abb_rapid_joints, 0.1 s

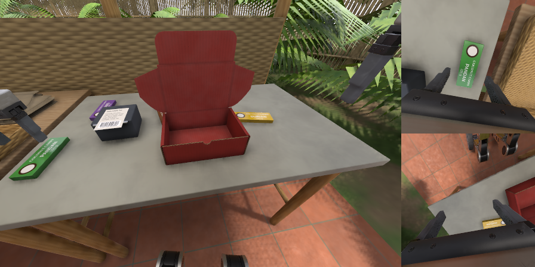R joints -12 129 35 104 -48 96 -147, 353 -304 1003, 0 0 -100, 0 100 0, 110. L joints 126 87 -109 98 -86 106 -160, 356 486 865, 0 0 -100, -16 99 0, 80. Torso joints 224. Base. Head 3 41. Camera 124 4 1105, 75 4 -66, 5 -100 0
T_ROB_R: MoveAbsJ [-11.9,129.0,35.2,104.1,-48.1,96.4,-147.0], vmax, fine, tool0;
T_ROB_R: g_MoveTo 110.0;
T_ROB_L: MoveAbsJ [125.6,87.3,-108.9,98.0,-86.0,106.1,-159.7], vmax, fine, tool0;
T_ROB_L: g_MoveTo 80.0;
Set_torso [224.0];
Set_base [0.0,0.0,0.0];
Set_head [2.8,41.3];

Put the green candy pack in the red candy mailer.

T_ROB_R: MoveAbsJ [-11.9,129.1,35.2,104.1,-48.1,96.4,-147.0], vmax, fine, tool0;
T_ROB_L: MoveAbsJ [123.9,88.0,-109.7,98.6,-86.6,103.7,-159.8], vmax, fine, tool0;
